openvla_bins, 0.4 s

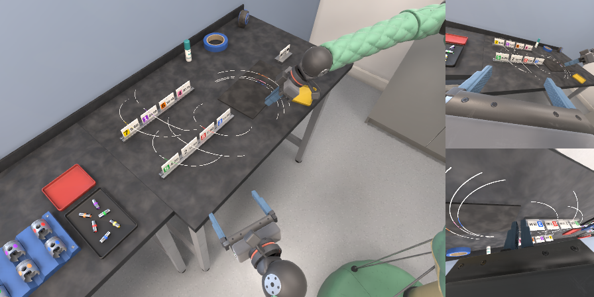R 162 -167 1007, -58 45 69, -17 75 -64, 6. L 30 146 714, -44 -59 67, 88 -43 20, 110. Camera 826, -1 -57 -82

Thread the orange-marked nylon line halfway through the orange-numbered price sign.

146 114 142 122 172 167 19 128 128 128 128 128 128 255
